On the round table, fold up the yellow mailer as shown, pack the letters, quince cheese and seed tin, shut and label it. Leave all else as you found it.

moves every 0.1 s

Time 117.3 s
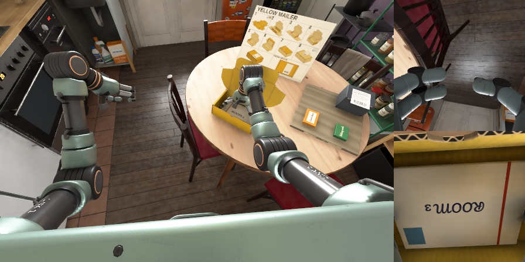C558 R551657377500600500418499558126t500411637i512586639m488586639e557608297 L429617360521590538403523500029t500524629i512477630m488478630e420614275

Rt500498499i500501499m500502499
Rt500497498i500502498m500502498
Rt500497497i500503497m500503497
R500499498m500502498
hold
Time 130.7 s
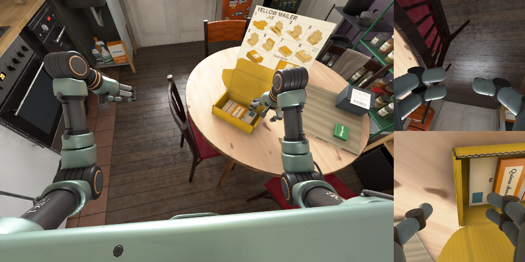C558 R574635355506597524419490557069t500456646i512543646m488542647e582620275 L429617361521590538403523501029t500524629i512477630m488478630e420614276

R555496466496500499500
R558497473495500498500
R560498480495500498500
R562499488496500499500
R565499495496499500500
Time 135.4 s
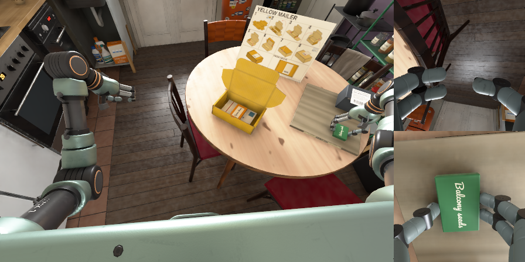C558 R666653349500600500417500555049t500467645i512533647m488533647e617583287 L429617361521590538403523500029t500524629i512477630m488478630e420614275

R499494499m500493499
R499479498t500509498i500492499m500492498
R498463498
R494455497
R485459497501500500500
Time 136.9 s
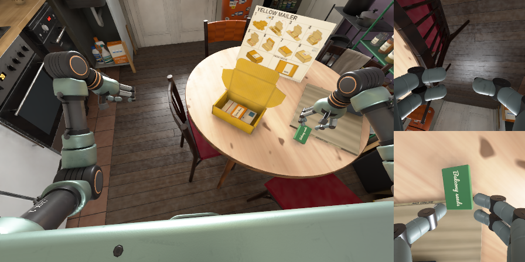C558 R614633342508599510418501557033t500475644i512526646m488526645e625594261 L429617361521590538403523500029t500524629i512477630m488478630e420614276

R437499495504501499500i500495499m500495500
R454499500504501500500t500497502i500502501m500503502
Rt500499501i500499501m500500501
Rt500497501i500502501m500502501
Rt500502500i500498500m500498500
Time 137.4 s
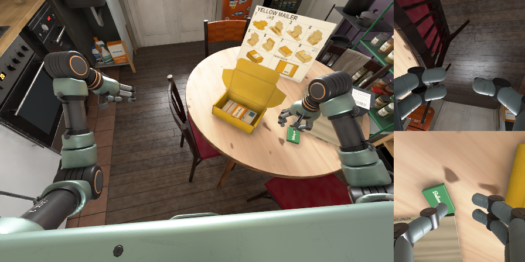C558 R596633342509599515419498558030t500477645i512524646m488524646e613607263 L429617361521590538403523500029t500524629i512477630m488478630e420614276

R500499499t500506499i500496499m500495499
R499499499t500508498i500495499m500494499
R500499499t500494501i500503501m500503501
R514503502498494500500t500483502i500514501m500514501
R531508506496487500500t500475502i500522501m500522501
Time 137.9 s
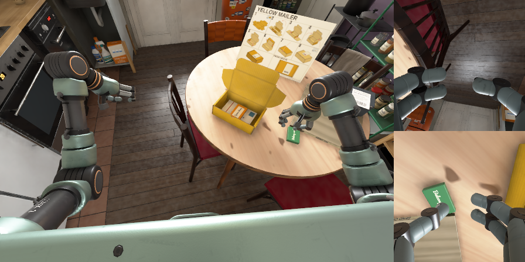C558 R598634342508599514417499556034t500474645i512525647m488525647e614606264 L429617361521590538403523500029t500524629i512477630m488478630e420614276

R538510508495483500500m500518500
R537510508495484499500
R523506505497489499500
R509501501
hold
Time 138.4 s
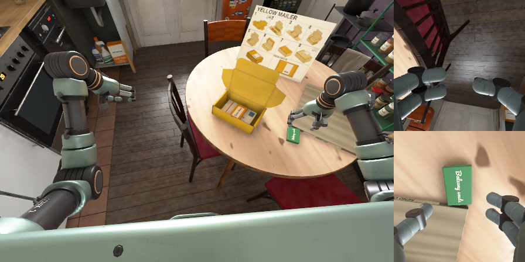C558 R611638346506599508407503537069t500456646i512542647m488543647e618601264 L429617361521590538403523500029t500524629i512477630m488478630e420614275

hold
R501516501496499503500
R502533502492498506500
R501536502493498505500
R500527500497499502500
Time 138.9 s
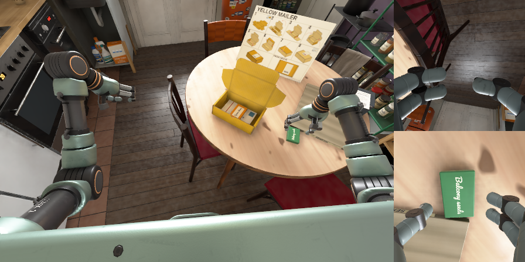C558 R612649346500600501406500535069t500456646i512543647m488543647e613605267 L429617361521590538403523500029t500524629i512477630m488478630e420614275

R500513499
R500504498
hold
hold
hold
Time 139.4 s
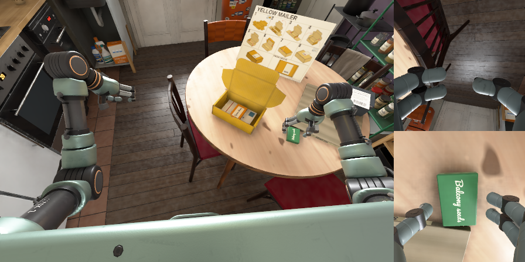C558 R612652346500600500406500534069t500456646i512543647m488543647e612607267 L429617361521590538403523500029t500524629i512477630m488478630e420614276

hold
R499499499
R499501499
R500503499
R500504499
R500505499
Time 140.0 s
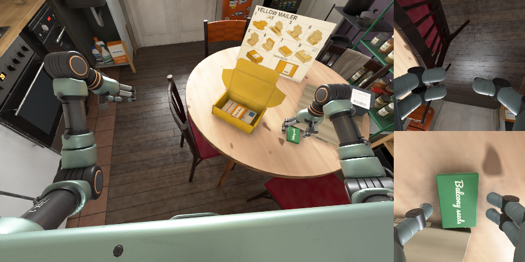C558 R612654346500600500406500534069t500456646i512543647m488543647e611607267 L429617361521590538403523500029t500524629i512477630m488478630e420614276

R499504499
R499504499
R499504499
R500504499
R500499499
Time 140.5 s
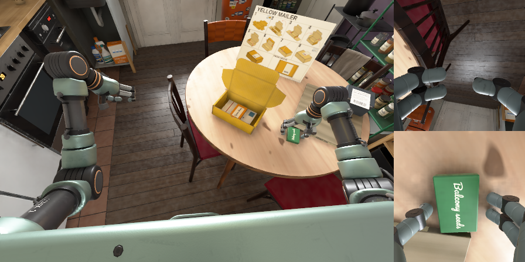C558 R612656347500600500406500534069t500456646i512542646m488543647e611608267 L429617361521590538403523500029t500524629i512477630m488478630e420614276

hold
hold
hold
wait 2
Rt500502500i500498500m500498500
Rt500511500i500489500m500489500
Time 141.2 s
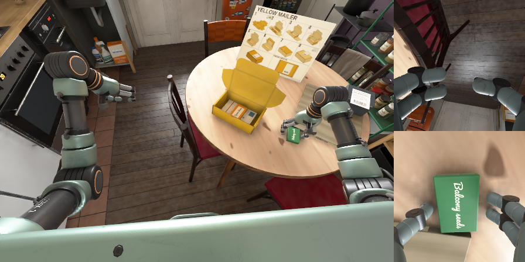C558 R612656346500600500406500534068t500457646i512542647m488542647e611608267 L429617361521590538403523500029t500524629i512477630m488478630e420614276

Rt500512500i500488500m500488500
Rt500512500i500488500m500488500
Rt500511500i500488500m500488500
Rt500502499i500499500m500499500
Rt500506498i500498499m500498499
Rt500510497i500495498m500495498
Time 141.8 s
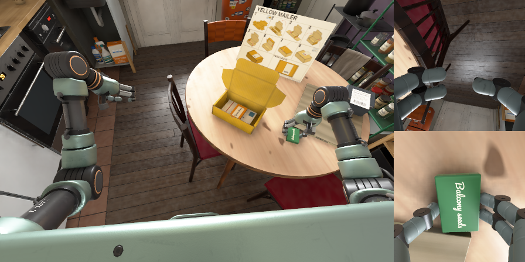C558 R612656346500600500406500535049t500467646i512533647m488533647e611608267 L429617361521590538403523500029t500524629i512477630m488478630e420614276

R500498499
R499485499t500510498i500492499m500492499
R499468499
R496456498
R490454496501502499500
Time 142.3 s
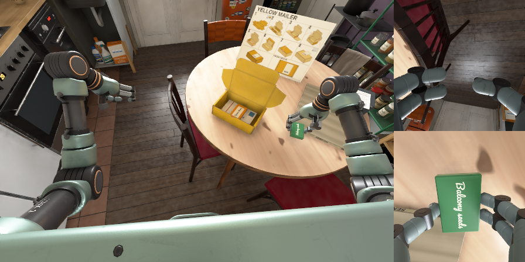C558 R611643346500600501406500535048t500468645i512533647m488532647e614604268 L429617361521590538403523500029t500524629i512477630m488478630e420614276

R473464491505508497500
R455475486509516495500
R449487489512519497500
R454493499513516501500
R455495515515509505500
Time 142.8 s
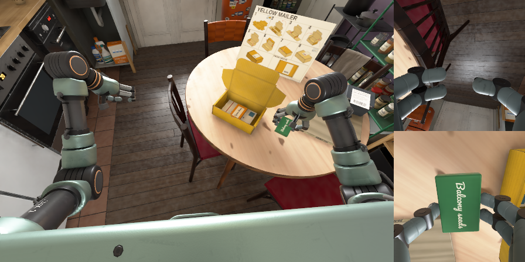C558 R590634344506598518418494557048t500468645i512533647m488532647e610610265 L429617361521590538403523500029t500524629i512477630m488478630e420614276

R453493528516502506500
R451491535513499504500
R450490536509500502500
R451495536502502499500
R452502535494503497500
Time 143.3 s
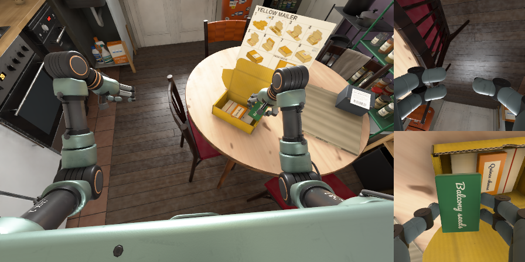C558 R565631362502595532420482557048t500468645i512533647m488532647e576621276 L429617361521590538403523500029t500524629i512477630m488478630e420614276

R454507529488502495500
R455509523484500493500
R467506513487498494500
R484502504
R499500499499500499500
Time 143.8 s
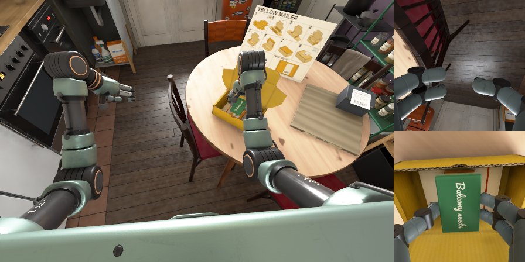C558 R549634370510599514419500558048t500468645i512533647m488532647e550612291 L429617360521590538403523500029t500524629i512477630m488478630e421614275

hold
hold
hold
R500499499
hold
R501499499
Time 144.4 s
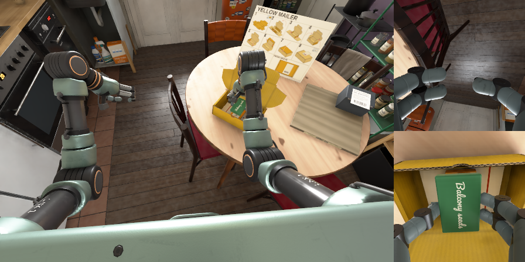C558 R549634370510598514419501558048t500468645i512533647m488532647e550612291 L429617360521590538403523500029t500524629i512477630m488478630e420614275

R501500499
hold
hold
hold
R505508508496500503500
R509518517493500506500
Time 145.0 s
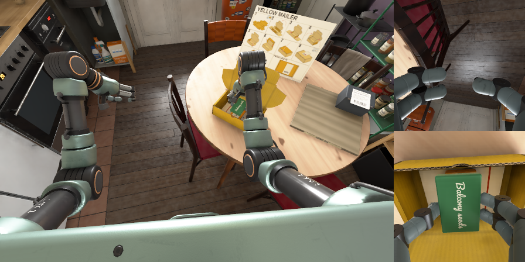C558 R549636371509599512419501558048t500468645i512533647m488532647e551612292 L429617361521590538403523500029t500524629i512477630m488478630e420614276

R509526516491500507500
R505528508491500507500
R502523502495500505500
R501515499
R500508498500500500500
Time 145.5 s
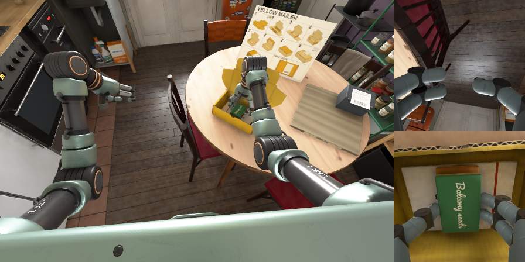C558 R552649375500600500419500558048t500468645i512533647m488532647e557607297 L429617360521590538403523500029t500524629i512477630m488478630e420614275

hold
hold
hold
Rt500507499i500495499m500495499
Rt500498502i500506502m500507502
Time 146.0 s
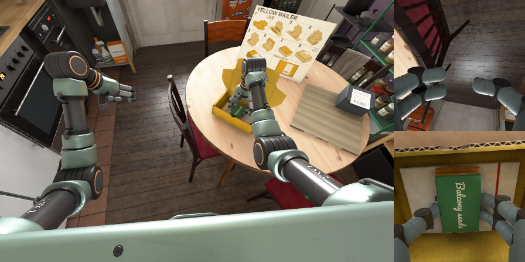C558 R552649376500600500419500558048t500467646i512533647m488533647e557607298 L429617360521590538403523500029t500524629i512477630m488478630e420614275

Rt500476504i500519503m500519503
Rt500464501i500535501m500535501
Rt500463498i500534498m500534498
Rt500479496
Rt500491497i500510497
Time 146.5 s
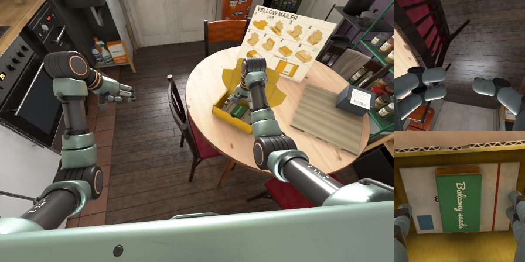C558 R552649375500600500419501558125t500428647i512570648m488570648e557607298 L429617360521590538403523500029t500524629i512477630m488478630e420614275

Rt500496499i500504499
Rt500498499
R500489499t500509500i500492500m500493500 L502497498498495494500
R500473499t500512500i500488500m500489500 L506493495493487484500t500497499i500503499m500503499
R499462499502502503500t500511499i500489499m500490499 L509489493488481475500t500497500i500503500m500503500
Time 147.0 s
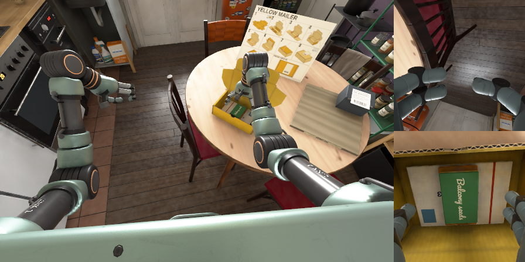C558 R551643376500600500419500558112t500435646i512564647m488564647e557606298 L431616359530588536408536487027t500523629i512478630m488479630e418613275

R497464498504506509500t500508499i500490499m500490499 L511487491484478471500t500498499i500502499m500502499
R494469495505512518500t500507500i500489500m500490500 L512486490480477470500t500493497i500506498m500506498
R490474491506517527500t500506500i500488500m500488500 L513484489477477471500t500500499i500501500m500501500
R486474485503520533500t500506500i500488500m500488500 L514484490476478473500t500496499i500504499m500504499
R484468480498520536500t500506499i500488495m500489497 L515484490474479473500t500502501i500500501m500500501
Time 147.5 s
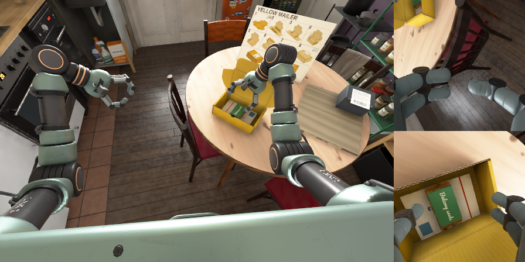C558 R545627371462592512444467576085t500445646i512547646m488548647e569609295 L438608355561576523450560437018t500518627i512483629m488483629e409609275

R484463477490518536500t500507500i500488491m500488492 L514484490472480474500t500501502i500499501m500498501
R485462477483516534500t500508500i500486485m500487486 L514484491470481476500
R485460478477515533500t500509497i500488489m500488487 L515484491468481477500m500498501
R485459480473513530500t500509493i500490493m500490492 L515484491467483478500i500499501
R485460481472509526500t500509490i500491498m500490497 L513485491468485480500
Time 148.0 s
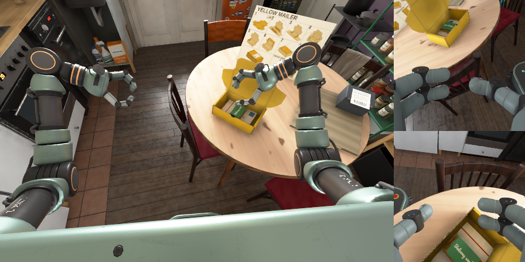C558 R536606360420560501486479597052t500459641i512527631m488528631e586609290 L447600350583554511496525403022t500520629i512481630m488481630e406607275

R484461480473506523500t500513487i500494499m500494499 L512486491470487483500
R488471484480503516500t500511490i500495499m500494499 L509490493478492488500
R494485491490501507500t500508495i500495500m500495500 L504494496489496494500
Rt500506498
R500499499500499501500t500505500m500497500 L500499499
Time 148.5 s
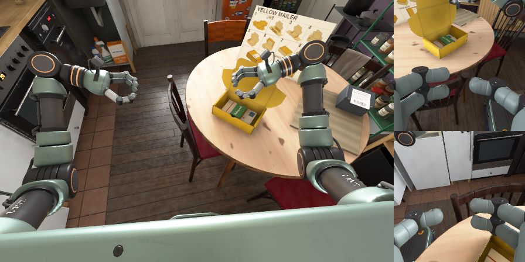C558 R532596355411545492491501600030t500473629i512520631m488520631e588608290 L450596348590544508509499400022t500520629i512481631m488481630e406608274

Rt500507500
Rt500504499i500499499m500499499
Rt500502500i500499500m500499500
Rm500499500
Rt500502500i500500501m500500501 B502503494
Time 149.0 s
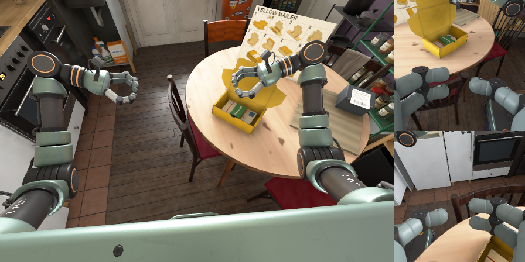C558 R532596355411544491491501600024t500478629i512518631m488519631e588608290 L450596348590544508509499400022t500520629i512481631m488481630e406608274

Rt500502500i500501500 B505508483
B510514469
Rm500500499 B514520457
B518525447
B520528439
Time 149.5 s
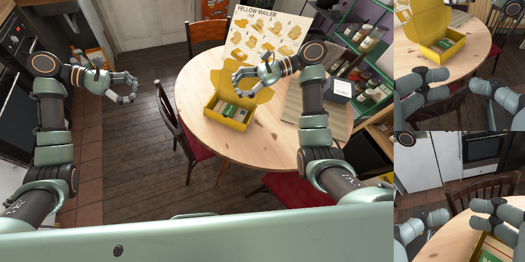C558 R532597355411544491491501600022t500480629i512519631m488519630e587608291 L450596348590544508509499400022t500520629i512481631m488481630e407608271

B523532430
R500499499 B525534423
B527535421
B527535421
B527536421
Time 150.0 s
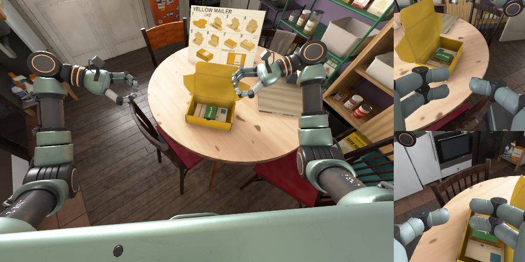C558 R532597355411544491491501600022t500480629i512519631m488519630e587608291 L450596348590544508509499400022t500520629i512481631m488481630e407608270

B525534424
B524532427
B521528436
B518524446
B515521454
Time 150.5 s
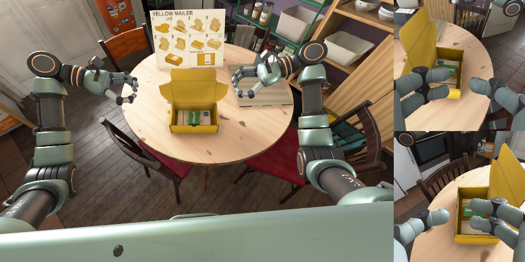C558 R532597355411544491491501600022t500480629i512519631m488519630e588608290 L450596348590544508509499400022t500520629i512481631m488481630e407608272

B510515467
B506509480
hold
hold
hold
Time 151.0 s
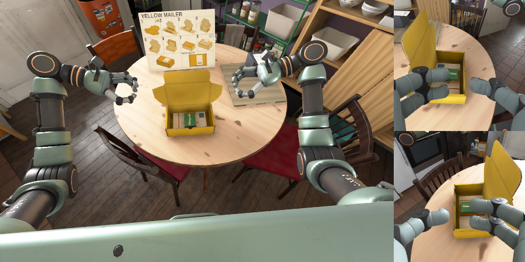C558 R532596355411544491491501600022t500480629i512519631m488519630e587608290 L450596348590544508509500400022t500520629i512481631m488481630e406608274

hold
hold
R498500502 L501500502
R491502514501500503500 L508502515502500498500
R483504528502500505500 L516504530503500495500
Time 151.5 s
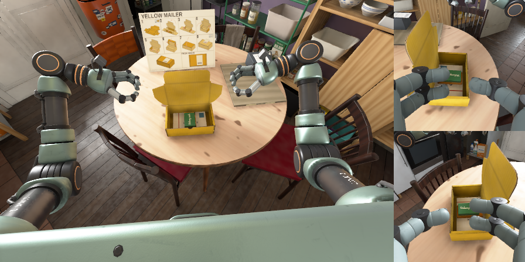C558 R530597360409542492491500600022t500480629i512519631m488519630e585608292 L452597353590542508509501400022t500520629i512481631m488481630e408608276

R478505538503500506500 L521506541504500494500
R475506540504500506500 L522507544504500494500
R474506538504501507500 L523507542504500494500
R475506532503501506500 L524506536504500495500
R475506521502501504500 L525506525503500497500
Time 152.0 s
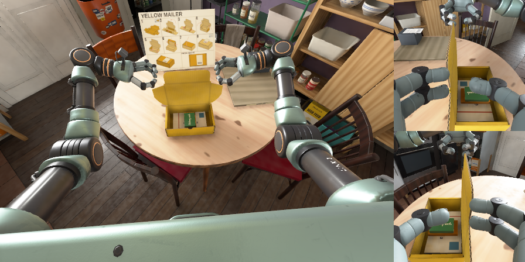C558 R517601378405531493491494599022t500480629i512519631m488519630e571600303 L464601374594531510508506401022t500520629i512481631m488481630e422600290

R475506510 L525507514
R475507502 L525507506501499500500
R477506498 L523506501
R485504497 L515504499
hold
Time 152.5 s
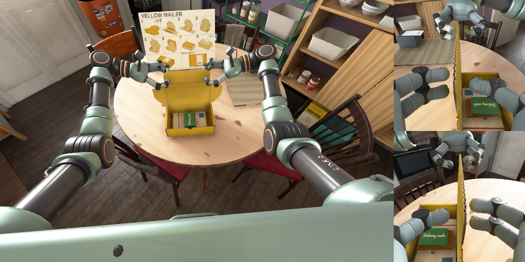C558 R506604380405531494492493599022t500480629i512519631m488519630e563599304 L474604377595531510508507401022t500520629i512481631m488481630e429599293

L500499499
L500499499
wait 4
L501498499
hold
hold
L500499498
Rt500505500i500495500m500496500 Lt500495500i500505500m500505500
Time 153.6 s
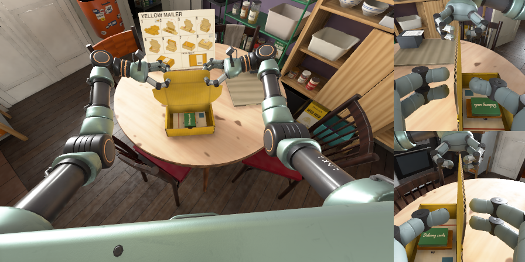C558 R506604380405531494492493599022t500480629i512519631m488519630e563599304 L474604377595531510509507401022t500520629i512481631m488481631e430599293

hold
Ri500495500m500496500 Lt500495500i500505500m500505500
Rt500503500i500495500m500496500 Lt500497500i500505500m500505500
Rt500503500i500495500m500496500 Lt500497500i500505500m500505500
Rt500503500i500495500m500496500 Lt500497500i500505500m500505500
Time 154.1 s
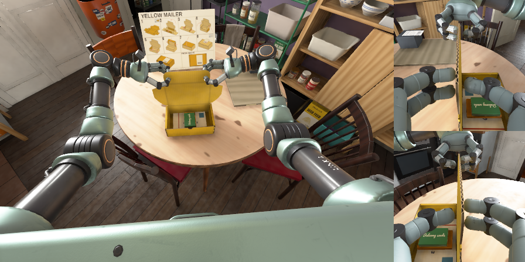C558 R506604380405531494492493599009t500486630i512512631m488513630e563599304 L474604377595531510509507401007t500513630i512489631m488489631e430599293

Rt500503500i500495500m500496500 Lt500497500i500505500m500505500
Rt500504500i500495500m500496500 Lt500496500i500505500m500505500
Rt500504500i500495500m500496501 Lt500496500i500505500m500505500
Rt500504500i500500499m500495501 Lt500499499i500501499m500501499
Rt500500499i500499499m500498500 Lt500496496i500504496m500503497
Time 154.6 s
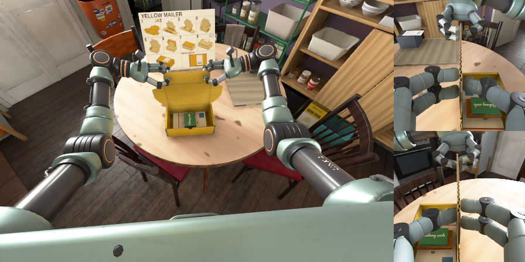C558 R506604380405531494492493599000t500490630i512508631m488507631e564599304 L474604377595531510509507401000t500511630i512493631m488494631e430599293

Rt500503497i500496497m500498498 Lt500492494i500507495m500505496
Rt500507495i500492496m500496496 Lt500491494i500508495m500506496
Rt500509494i500490495m500494495 Lt500491495i500508496m500506497
R501499499 L499499499
R501499500499500500500t500509494m500494496 L499499500499500500500i500508496m500507497
